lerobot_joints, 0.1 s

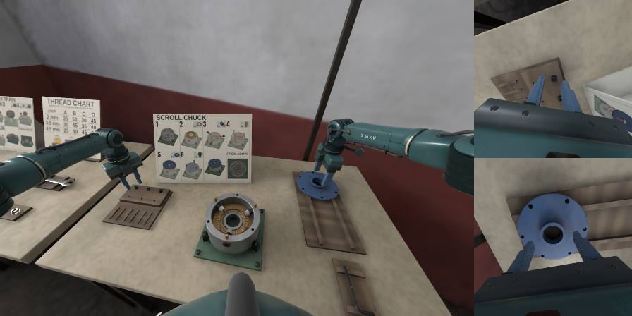R joints 94 34 -115 53 -74 74 -73, 600 -326 78, 0 0 -100, -100 2 0, 76. L joints 79 48 -89 55 88 -80 59, 562 429 53, -1 0 -100, 78 -62 0, 33. Torso joints 431. Base. Camera 116 2 523, 80 2 -60, 2 -100 0
{"right_j1.pos": 93.7, "right_j2.pos": 34.2, "right_j3.pos": -115.0, "right_j4.pos": 53.4, "right_j5.pos": -73.5, "right_j6.pos": 73.7, "right_j7.pos": -72.5, "right_grip.pos": 69, "left_j1.pos": 79.0, "left_j2.pos": 48.3, "left_j3.pos": -89.0, "left_j4.pos": 55.4, "left_j5.pos": 88.2, "left_j6.pos": -80.2, "left_j7.pos": 58.8, "left_grip.pos": 30, "t1.pos": 431.0, "forward.pos": 0.0, "left.pos": 0.0, "turn_left.pos": 0.0}

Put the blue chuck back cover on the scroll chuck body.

{"right_j1.pos": 93.7, "right_j2.pos": 34.3, "right_j3.pos": -115.0, "right_j4.pos": 53.6, "right_j5.pos": -73.6, "right_j6.pos": 73.5, "right_j7.pos": -72.5, "right_grip.pos": 70, "left_j1.pos": 79.0, "left_j2.pos": 48.0, "left_j3.pos": -88.9, "left_j4.pos": 54.8, "left_j5.pos": 88.1, "left_j6.pos": -80.0, "left_j7.pos": 58.6, "left_grip.pos": 30, "t1.pos": 430.9, "forward.pos": 0.0, "left.pos": 0.0, "turn_left.pos": 0.0}
